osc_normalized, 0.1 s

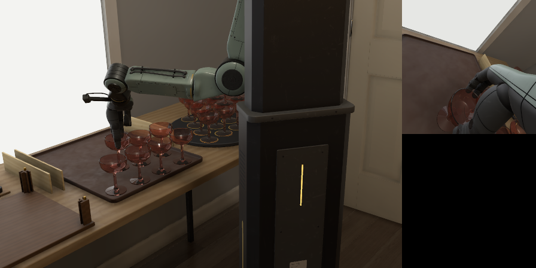R 377 407 910, 0 0 -100, 100 -5 0, 76, tips 20 8 149, 31 103 150, 8 102 150, -13 50 71. Camera -1223 453 1509, 92 -19 -35, -21 -98 -3

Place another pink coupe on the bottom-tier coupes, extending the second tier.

[0.000, 0.000, 0.130, 0.000, 0.000, 0.000, -0.05, 0.000, 0.000, 0.000, 0.000, 0.000, 0.000, 0.000, 0.000, 0.000, 0.000, 0.000, 0.000]
